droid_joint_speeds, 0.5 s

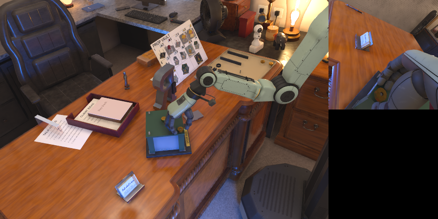R joints -27 15 98 7 -77 -11, 584 306 152, 0 0 -100, 78 63 0, 37, tips 19 28 148, 31 83 149, 8 84 149, -13 50 75. Torso joints 727. Base. Camera 243 1076 983, 36 -67 -65, -91 -41 -8

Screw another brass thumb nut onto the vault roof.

[0.02, 0.02, 0.11, 0.00, -0.13, 0.01, 0.69, 0.000, 0.000, 0.000, 0.000, 0.000, 0.000, 0.000, 0.000, 0.000, 0.000, -0.002, 0.002, 0.000, 0.000, 0.000, 0.000]
